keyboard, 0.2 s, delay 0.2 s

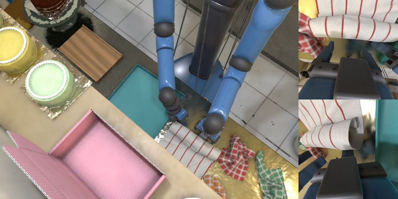R 105 1238 300, 37 86 -34, -63 50 60, 0. L 196 1177 233, 0 100 2, -75 -1 67, 87. Base. Camera 2078, -5 94 33, 100 5 0

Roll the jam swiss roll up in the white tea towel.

R> d1 r1 s1 L> d4 f1 x7
